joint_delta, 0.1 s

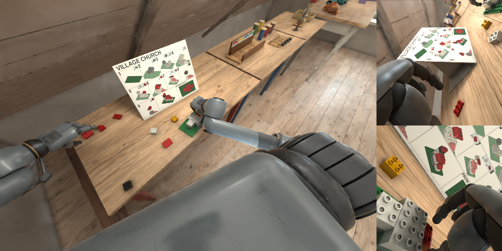R joints -9 53 -27 130 1 -62 33, 482 -271 59, 18 -28 -94, 96 26 11, 24, tips 15 18 123, 26 73 125, 6 44 66, -13 42 59. L joints 26 97 -61 122 33 10 14, 530 254 133, 51 -15 -85, -36 86 -36, 48, tips 17 -3 124, 27 -90 125, 6 -44 75, -13 -40 67. Torso joints 601. Camera 113 -30 602, 49 -23 -84, -43 -90 0

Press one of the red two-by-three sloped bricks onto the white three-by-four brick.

R468537563532539519488513t501492500i501509500m500500506r500499506 L384356654519533360446500t500500500i500500500m500500499r500500500
